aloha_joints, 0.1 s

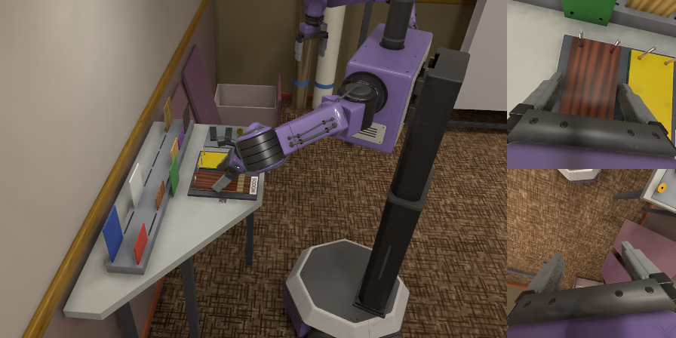R joints 156 73 34 129 75 105 -128, 383 -291 257, 0 0 -100, 62 79 0, 94. L joints 89 66 54 129 -132 -82 -47, 453 284 38, 56 23 -80, 38 -92 0, 94. Torso joints 776. Base. Camera -114 1199 935, 34 -70 -63, -89 -45 2
[1.549, 1.144, 0.946, 2.244, -2.302, -1.432, -0.826, 1.00, 2.727, 1.268, 0.589, 2.253, 1.309, 1.826, -2.231, 1.00, 0.776, 0.000, 0.000, 0.000]

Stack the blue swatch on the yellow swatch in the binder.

[1.569, 1.162, 0.952, 2.263, -2.280, -1.442, -0.837, 1.00, 2.727, 1.269, 0.588, 2.254, 1.308, 1.827, -2.231, 1.00, 0.776, 0.000, 0.000, 0.000]
